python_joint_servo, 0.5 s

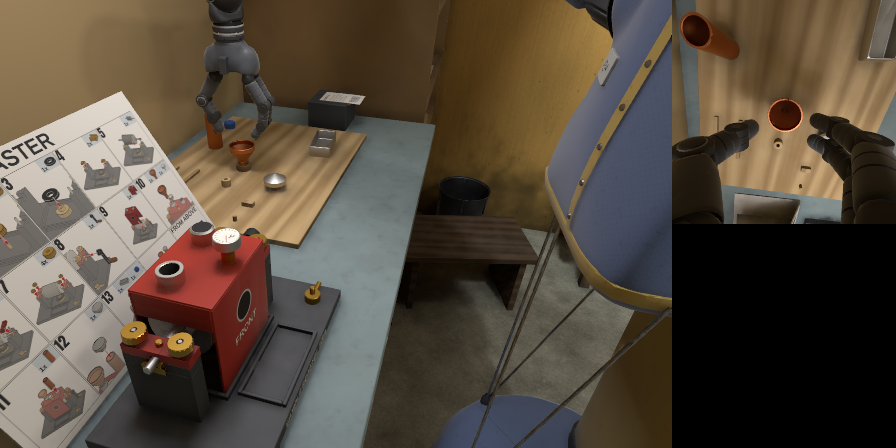R joints 115 36 -121 101 -71 17 -28, 787 -232 918, -1 0 -100, -100 -1 1, 65, tips 0 -44 176, 15 43 178, -15 43 178. Torso joints 606. Camera 420 673 1293, 13 -83 -55, -98 -18 3
arm.servo_j([2.014, 0.625, -2.109, 1.767, -1.246, 0.296, -0.491])
arm.gripper.move(0.065)
arm.move_thumb(0.000, -0.044, 0.176)
arm.move_index(0.015, 0.043, 0.178)
arm.move_middle(-0.015, 0.043, 0.178)
torso.move(0.606)

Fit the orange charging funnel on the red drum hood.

arm.servo_j([1.997, 0.629, -2.115, 1.765, -1.237, 0.270, -0.490])
arm.move_thumb(0.000, -0.045, 0.177)
arm.move_index(0.015, 0.042, 0.178)
